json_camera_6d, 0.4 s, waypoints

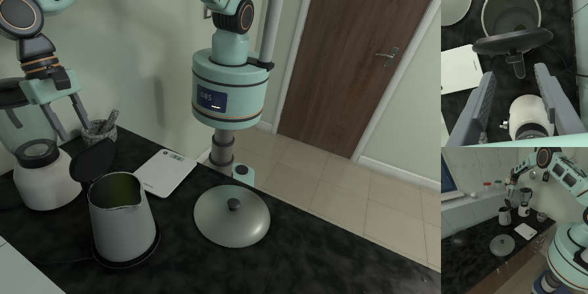R -310 -28 547, 22 87 45, -49 49 -72, 44. Camera 662, 8 -80 -60
{"arm": {"position": [-0.310, -0.028, 0.547], "rotation": [0.842, 0.064, -0.535, -0.493, 0.492, -0.717], "gripper": 0.044}}

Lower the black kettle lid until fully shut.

{"arm": {"position": [-0.313, -0.029, 0.550], "rotation": [0.840, 0.063, -0.539, -0.496, 0.491, -0.716], "gripper": 0.044}}
